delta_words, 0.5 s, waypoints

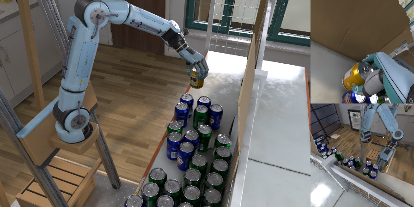R 195 691 1090, 16 98 -11, 82 -19 -55, 59, tips 15 10 125, 21 85 125, 4 83 125, -12 78 121, -28 80 109. Camera 901, 0 62 78, 100 0 0

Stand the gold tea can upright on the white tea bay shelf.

R right 34 down 64 away 105 ccw 1 close 15t502530495i499482498m501489498r500500500l500500500
